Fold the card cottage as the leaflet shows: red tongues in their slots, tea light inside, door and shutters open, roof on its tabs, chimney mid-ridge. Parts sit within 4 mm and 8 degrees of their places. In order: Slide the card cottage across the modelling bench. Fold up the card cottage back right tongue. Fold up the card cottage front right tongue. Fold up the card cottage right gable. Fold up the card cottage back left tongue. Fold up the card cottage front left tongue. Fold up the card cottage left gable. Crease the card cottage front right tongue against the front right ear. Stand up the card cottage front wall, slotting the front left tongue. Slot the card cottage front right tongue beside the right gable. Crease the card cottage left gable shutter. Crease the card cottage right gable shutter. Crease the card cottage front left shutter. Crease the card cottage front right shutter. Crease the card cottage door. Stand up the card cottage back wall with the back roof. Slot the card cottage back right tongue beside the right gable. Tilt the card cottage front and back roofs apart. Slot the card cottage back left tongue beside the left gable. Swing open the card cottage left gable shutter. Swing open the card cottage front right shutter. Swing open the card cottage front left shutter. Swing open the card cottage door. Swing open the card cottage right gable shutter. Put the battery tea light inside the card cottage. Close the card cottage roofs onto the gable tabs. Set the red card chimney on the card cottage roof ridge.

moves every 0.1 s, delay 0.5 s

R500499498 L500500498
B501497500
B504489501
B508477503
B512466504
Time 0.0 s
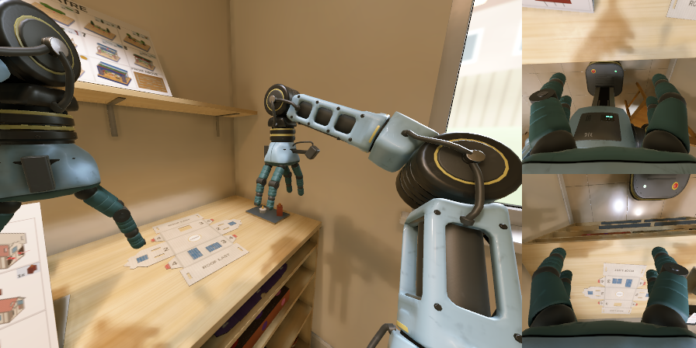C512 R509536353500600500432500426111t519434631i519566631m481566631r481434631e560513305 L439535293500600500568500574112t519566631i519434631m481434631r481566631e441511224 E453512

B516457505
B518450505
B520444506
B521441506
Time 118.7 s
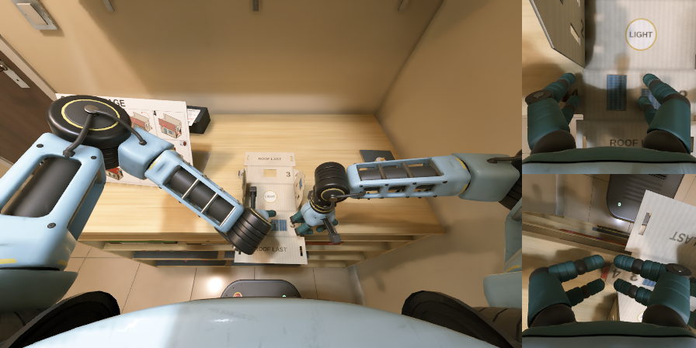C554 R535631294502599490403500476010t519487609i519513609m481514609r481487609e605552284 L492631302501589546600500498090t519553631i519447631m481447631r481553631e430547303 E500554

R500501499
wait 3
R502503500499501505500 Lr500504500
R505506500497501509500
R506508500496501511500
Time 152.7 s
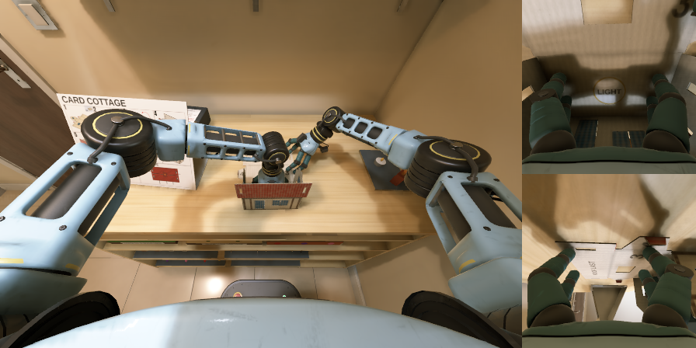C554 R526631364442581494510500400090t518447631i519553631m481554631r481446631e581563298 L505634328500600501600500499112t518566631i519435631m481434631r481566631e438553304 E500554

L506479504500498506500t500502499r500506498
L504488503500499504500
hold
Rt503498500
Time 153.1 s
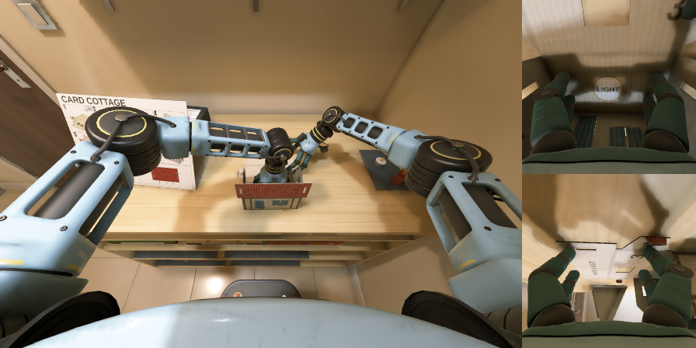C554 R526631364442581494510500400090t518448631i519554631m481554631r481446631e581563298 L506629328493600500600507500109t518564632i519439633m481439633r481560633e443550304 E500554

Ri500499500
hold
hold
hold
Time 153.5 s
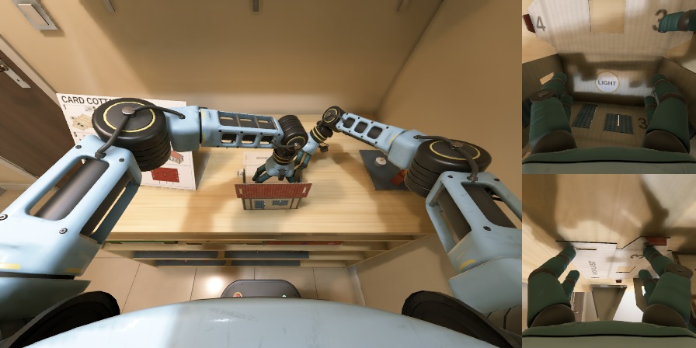C554 R525631364442581494510500401090t518448631i519554631m481554631r481446631e581563298 L508623330487599500599513502112t518566631i519435631m481435631r481565632e447547304 E500554

Rt503497500 L500502501
Ri500499501 L500502502
L500502502
hold
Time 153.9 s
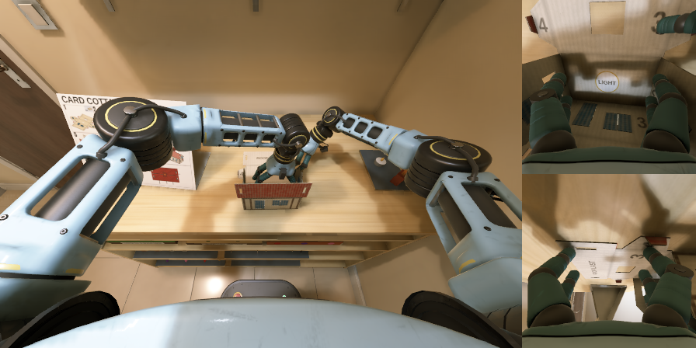C554 R525631364442581495510501401090t519447631i519554631m481554631r481446631e581563298 L508622330486599500599514502112t518566631i519435631m481435631r481565632e447547304 E500554

hold
Lt500496500i500501499m500496498r500500499
Lt500490501i500504500m500486493r500497500
Ri500499501 Lt500479504i500515504m500485492r500486504
Rt502497499 Lt500477503i500516504m500485491r500485504
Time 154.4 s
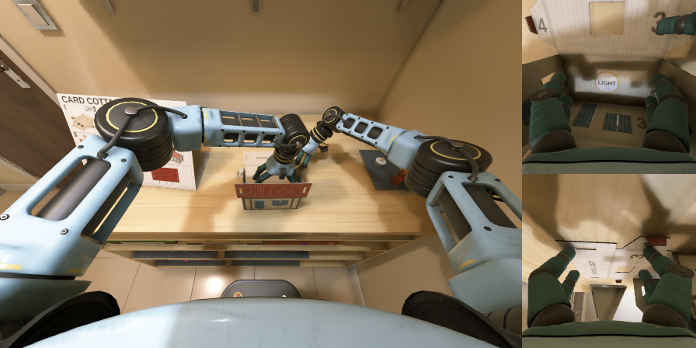C554 R525631364442581495510501401090t519447631i519553631m481554631r481446631e581563298 L508623330486599500599514502112t518566631i519435631m481435631r481565632e447548304 E500554

Ri500499502 Lt500479501i500516503m500486491r500486503
Lt500486498i500511501r500490501
Lt500489497i500508500m500493495r500493500
Rt502496500 Li500507500m500494496r500493500
Li500507500r500493500
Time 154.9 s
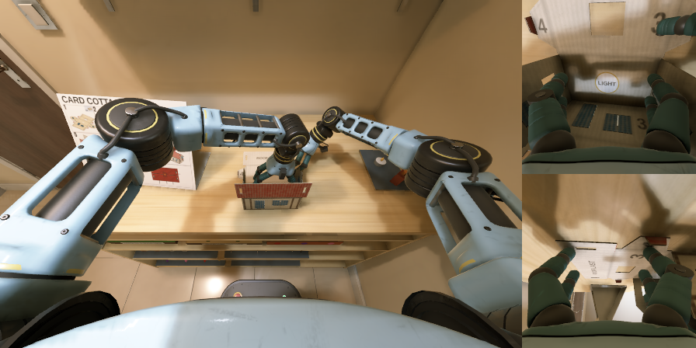C554 R525631364442581495510501401090t519447631i519553631m481554631r481446631e581563298 L508623330486599500599514502102t518556632i519439632m481425627r481562632e447548304 E500554

Li500506499r500494499
Lt500499500i500505499m500499499r500494499
Ri500499500 Li500504499r500495499
Ri500499500 Li500505499m500499499r500494499
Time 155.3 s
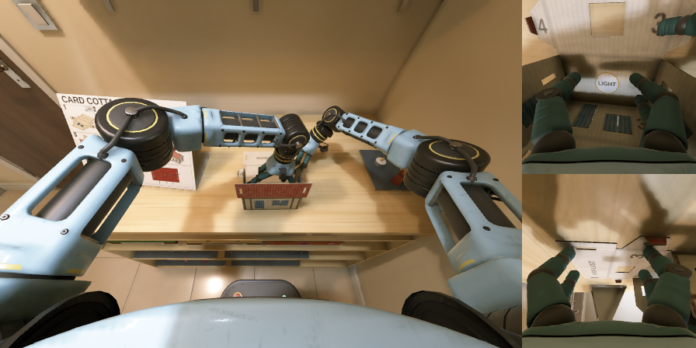C554 R526631364442581494511500401090t519447631i519553632m481554631r481446631e581563298 L508623330486599500599514502061t518533632i519455635m481412618r481547635e447548304 E500554

Ri500500499 Li500505499r500495499
L501501501i500505499r500495499
Rt503497499 L501501502i500504498m500499499r500495498
Ri500500501 L501500502499500500500i500503498m500499499r500495498
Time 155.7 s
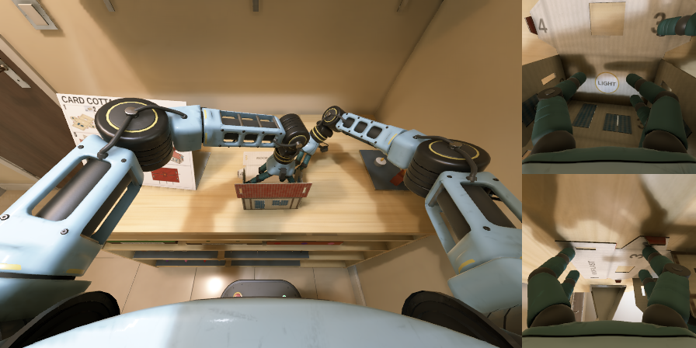C554 R526631364442581494511500401090t518447631i519553632m481554631r481446631e581563298 L508623330486599500599514502052t518530631i519462634m481408616r481540634e447548304 E500554

L501500502m500499499
L497500501i500501499
Rt503496500 L492501500
L488501500m500499499
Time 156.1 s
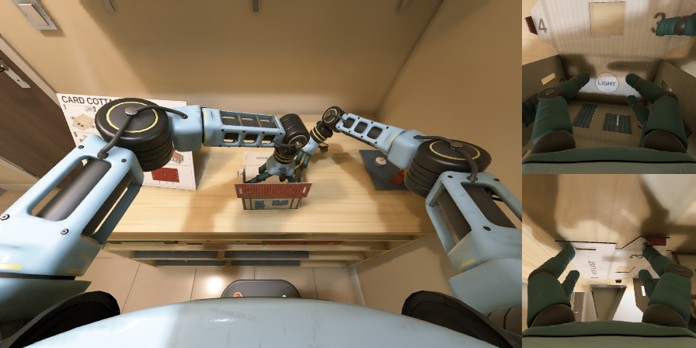C554 R525631364442581495510500401090t518447631i519553631m481554631r481446631e581563298 L508623330486599500599514502047t518530631i519467633m481408615r481534633e448548304 E500554

L487501502m500497497
Ri500500501 L488501503
L489501505m500497497
L492500505
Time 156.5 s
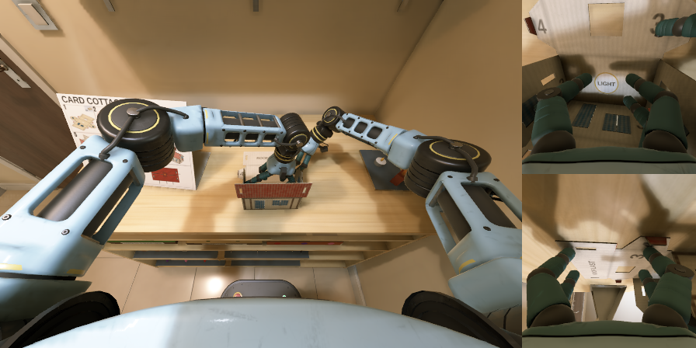C554 R525631364442581494510500401090t519447631i519553631m481554631r481446631e581563298 L508623330486599500599514502044t518530631i519470631m481407615r481530631e447548304 E500554

L495500504
L501500502
Rt502496500 L508501500
L514501499
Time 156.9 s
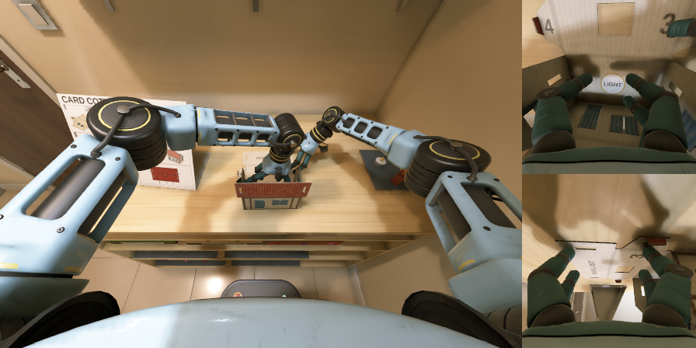C554 R525631364442581494510500401090t519447631i519553631m481554631r481446631e581563298 L504623331486599500599514502044t518530631i519470631m481406614r481530631e443547304 E500554

L517501499
L515501499
L510501500
Lm500501500
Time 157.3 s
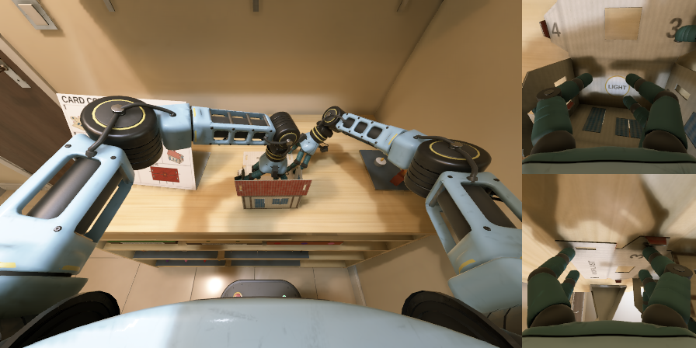C554 R526631364442581494510500401090t519447631i519553631m481554631r481446631e581563298 L503623332486599500599514502044t518530631i519470631m481405613r481530631e443547304 E500554

Lm500501501
Rt502496499 Lm500503502
Lm500502502
L499500501500500499500t500522500i500476500m500522514r500524500
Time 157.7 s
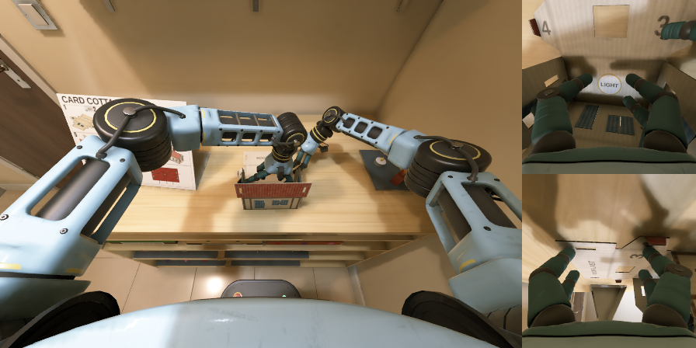C554 R525631364442581494510500401090t519447632i519553631m481554631r481446631e581563298 L508623331486599499599514502044t518530631i519470631m481405612r481530631e448548304 E500554

L496500501500500495500t500535500i500464500m500527517r500536500
L491500500500500491500t500531500i500468500
L486501500500500485500i500480499
L484501499500500482500t500506499
L484500499500500482500
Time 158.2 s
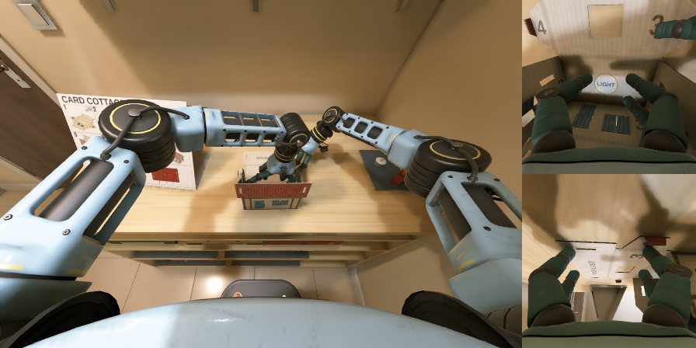C554 R526631364442581494510500401090t518447631i519553631m481554631r481446631e581563298 L509623331486599500599514502044t518530631i519470631m481408615r481530631e448548304 E500554

Rt503495499 L487500499500500485500
L492500500500500490500
L496501500
Ri500501500
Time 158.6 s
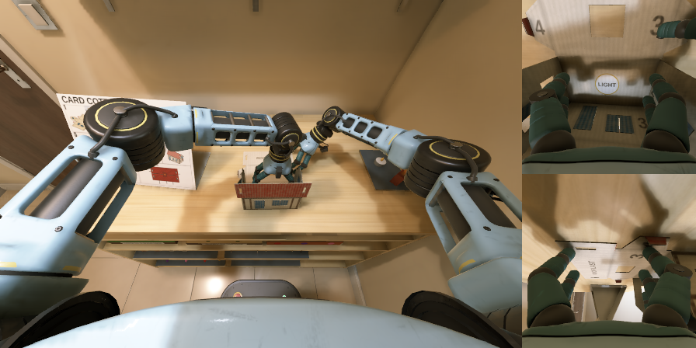C554 R525631364442581494510500401090t518447631i519553631m481554631r481446631e581563298 L506623331497600500600503502112t518564632i519436632m481432630r481564632e437548304 E500554

hold
hold
Lt500495499i500499498m500501499r500506497
Lt500489501i500503500m500505501r500515492
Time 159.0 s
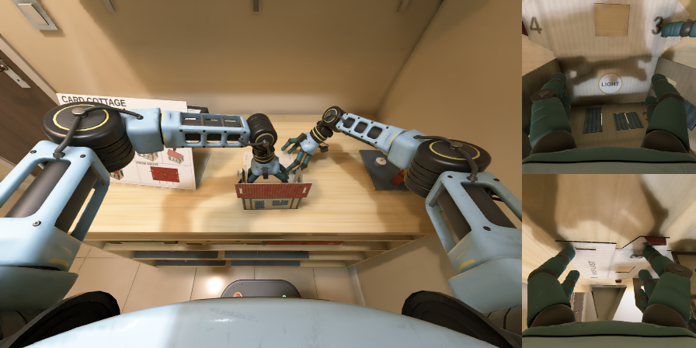C554 R526631364442581494510500401090t519447631i519553631m481554631r481446631e581563298 L503623331513599501599487502112t518565631i519434631m481434631r481565631e426549303 E500554

Lt500480503i500513504m500515504r500515492
Lt500477502i500516504m500516504r500515491
Lt500480500i500515503m500515503r500513491
Lt500485498i500510501m500510501r500510493
